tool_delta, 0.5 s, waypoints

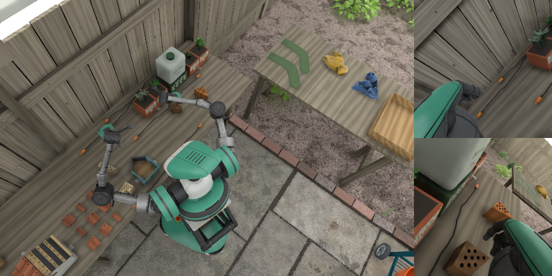R -91 1569 978, -1 100 0, 67 1 74, 46, tips 15 5 123, 15 89 123, 6 43 74, -10 40 66, -22 39 59. L -389 1338 608, 0 100 0, 60 0 -80, 96, tips 15 12 123, 21 -106 124, 4 -106 125, -13 -107 122, -28 -104 102. Base. Camera 1678, 7 91 42, 100 -8 0

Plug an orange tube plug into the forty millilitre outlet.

R501499512500500500503t500497501i499504502r500500499l500500500 L501500500500500500500 B500500500
